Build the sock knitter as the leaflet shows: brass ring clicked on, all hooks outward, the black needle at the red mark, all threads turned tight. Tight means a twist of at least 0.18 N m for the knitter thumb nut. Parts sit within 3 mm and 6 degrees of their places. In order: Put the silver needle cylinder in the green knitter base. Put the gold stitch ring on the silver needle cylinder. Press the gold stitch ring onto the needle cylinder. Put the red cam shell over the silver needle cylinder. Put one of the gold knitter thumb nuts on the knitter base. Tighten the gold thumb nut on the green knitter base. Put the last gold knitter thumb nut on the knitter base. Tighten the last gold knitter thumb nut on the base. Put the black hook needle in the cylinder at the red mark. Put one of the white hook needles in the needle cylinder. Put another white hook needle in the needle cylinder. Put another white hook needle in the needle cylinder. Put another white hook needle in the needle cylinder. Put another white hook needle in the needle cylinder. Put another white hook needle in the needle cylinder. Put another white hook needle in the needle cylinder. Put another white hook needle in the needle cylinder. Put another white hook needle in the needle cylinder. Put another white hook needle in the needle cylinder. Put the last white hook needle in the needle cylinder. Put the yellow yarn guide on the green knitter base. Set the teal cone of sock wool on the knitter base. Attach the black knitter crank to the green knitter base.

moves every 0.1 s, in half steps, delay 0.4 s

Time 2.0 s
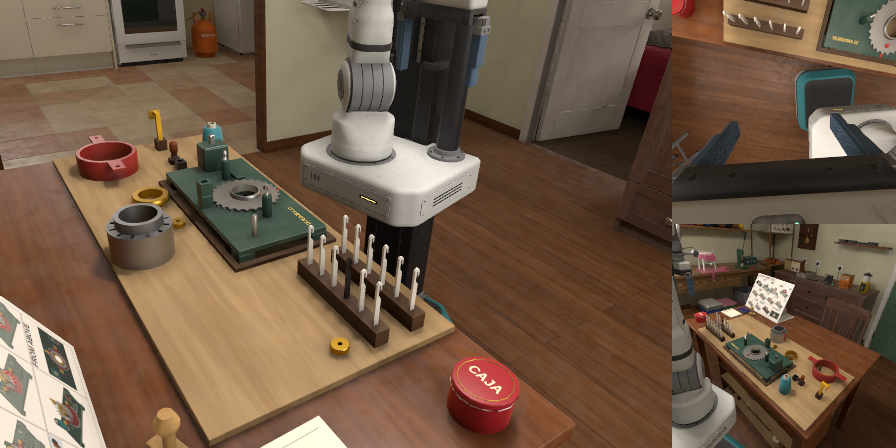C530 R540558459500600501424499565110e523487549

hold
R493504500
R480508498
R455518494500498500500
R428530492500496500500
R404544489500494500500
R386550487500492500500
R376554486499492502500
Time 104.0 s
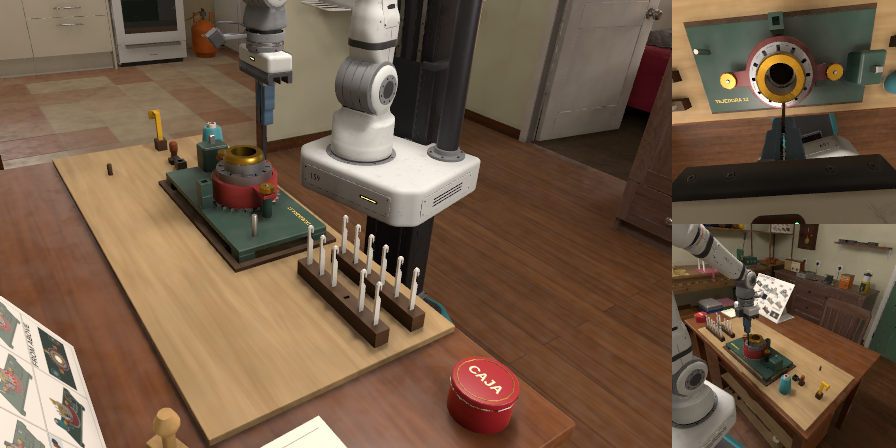C530 R473592493500600500443500582003e523487555

R500532500
R500516500
hold
hold
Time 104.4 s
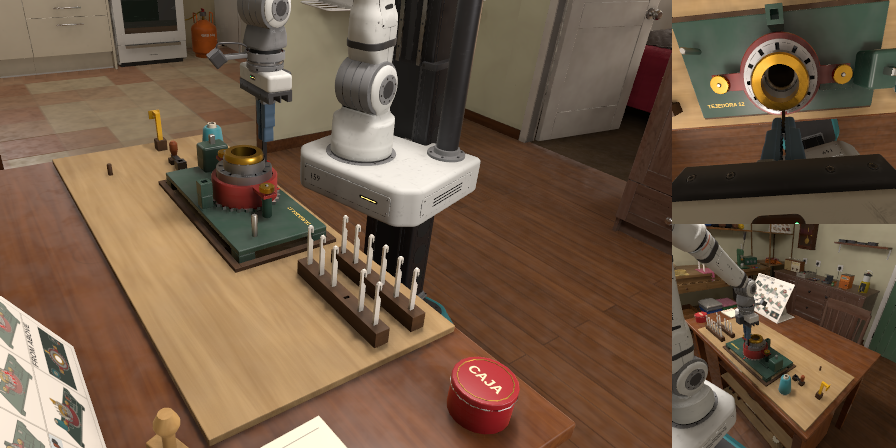C530 R473600493500600501443500582003e520487552

R500500500500500500510
hold
hold
hold
R500494500
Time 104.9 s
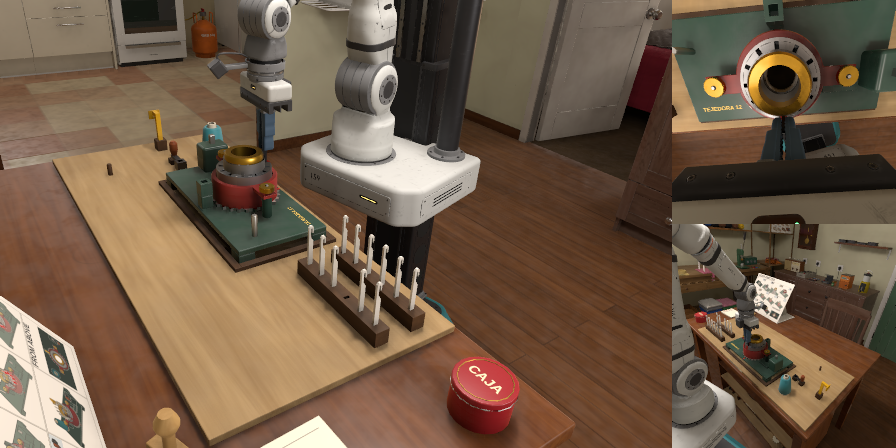C530 R473603493500600500443500582003e518487550

R500482500
R500470500
R501462498
R510464487
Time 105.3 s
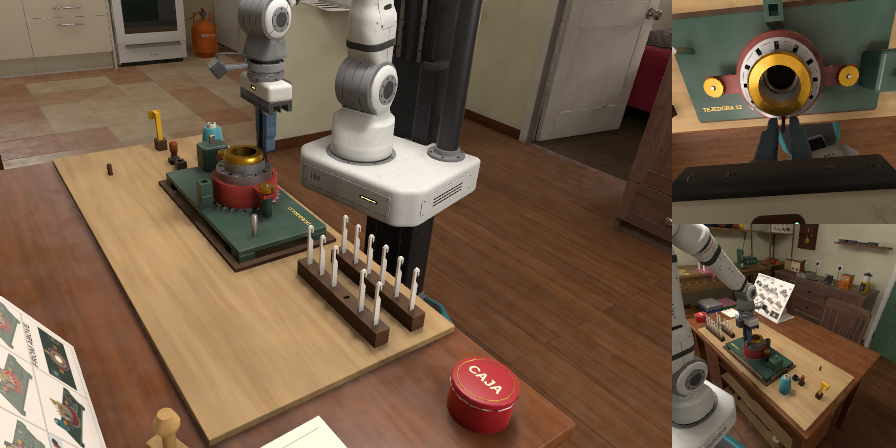C530 R473603493500600500443500582013e518487550

R524474468
R543486444
R559494421
R570500407
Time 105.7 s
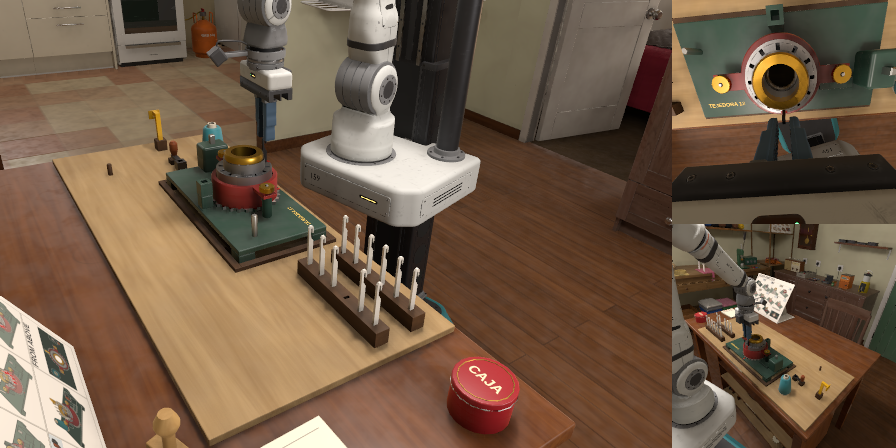C530 R473597492500600500443500582013e520487552

R574502400
R577504399499500497503
R578504398
R578508398498500499504
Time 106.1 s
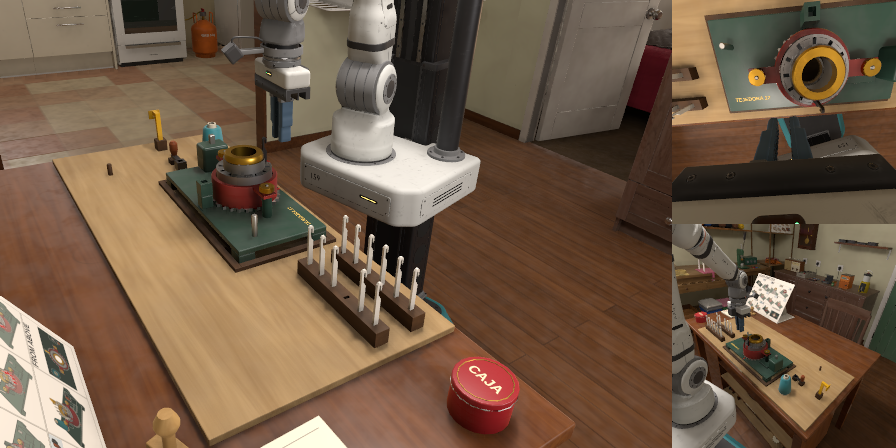C530 R483594480500600501443499582013e520487551

R577516399
R566530414
R549548434
R529554459
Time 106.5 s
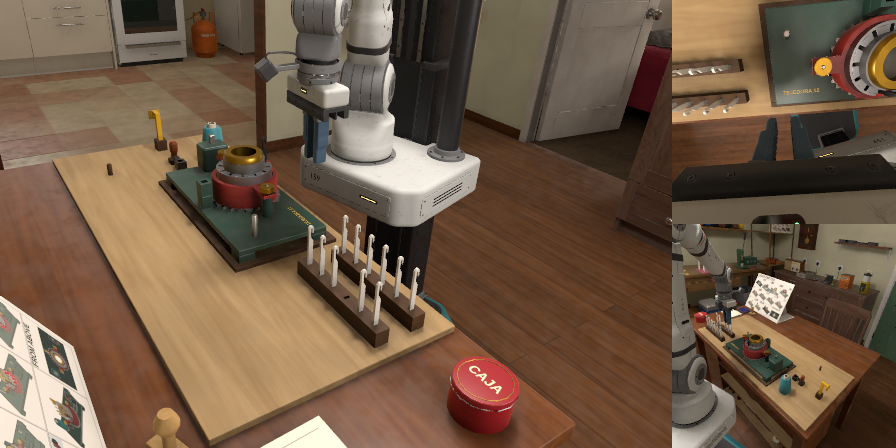C530 R498595460500600501443499582017e517488538

R514544480
R504526493
hold
hold
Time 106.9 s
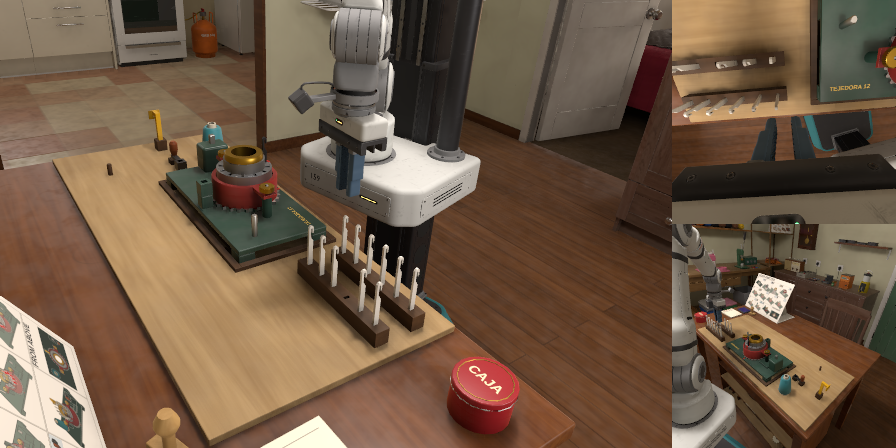C530 R511604444500600501443499582017e519493520

R499500502
hold
R497504501
R494510499
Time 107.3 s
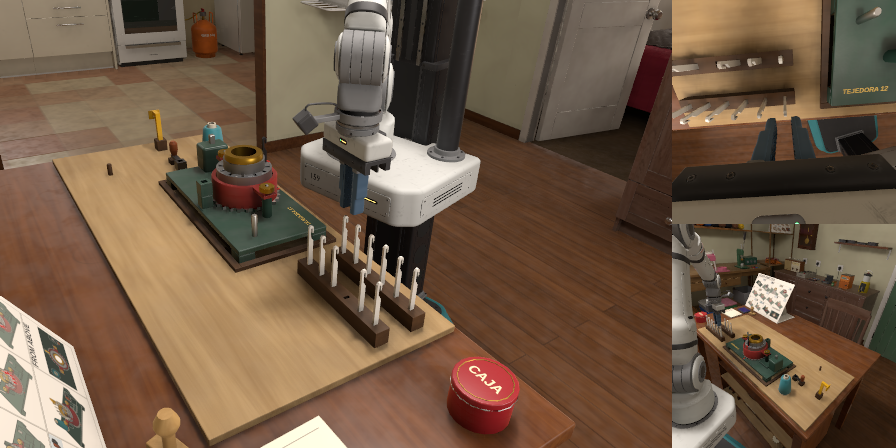C530 R512607443500600500443500582017e518494517

R493522500
R496532500
R497534501
R498530499
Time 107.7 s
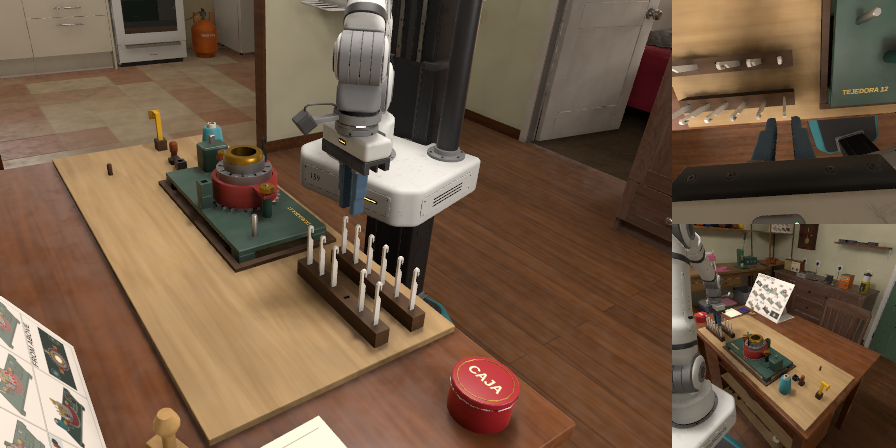C530 R511608443500600500443500582017e518494517

R500518500500500500483
R500508500
hold
hold
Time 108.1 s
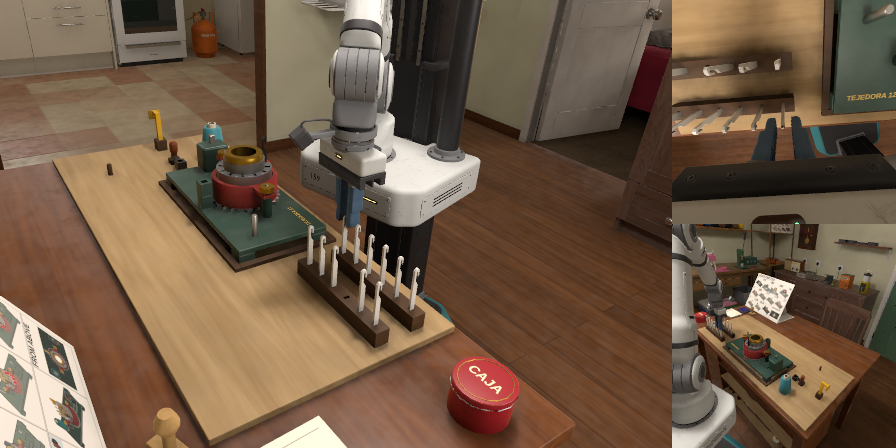C530 R511614443500600500443500582017e518495514

hold
hold
R500492500
R500482500
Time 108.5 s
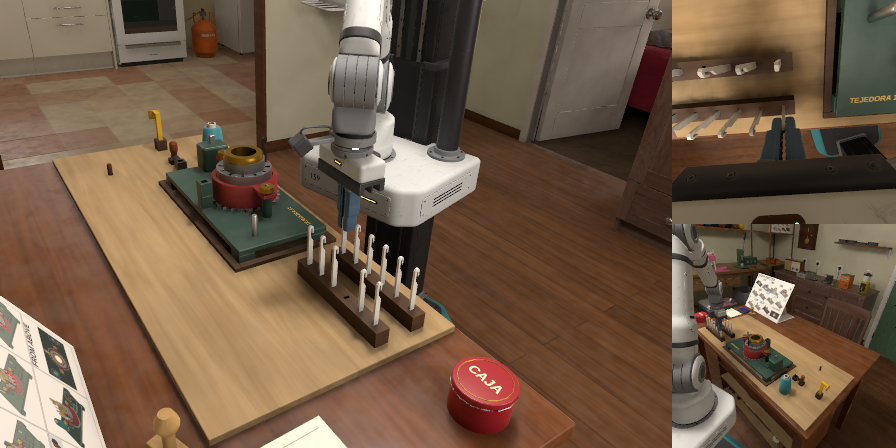C530 R510615443500600501443500582003e517496512

R499460502
R498434503
R492410514500496500500
R478396533500492500500
R460400555500486500500
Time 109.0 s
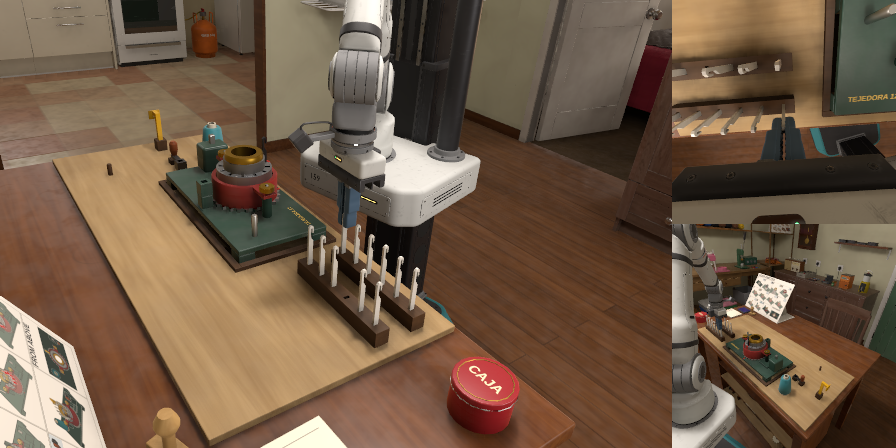C530 R510612443500600501443500582003e518495515

R444414574500480500500
R434434586502476501500
R429448595502474501500
R427456598502472501500
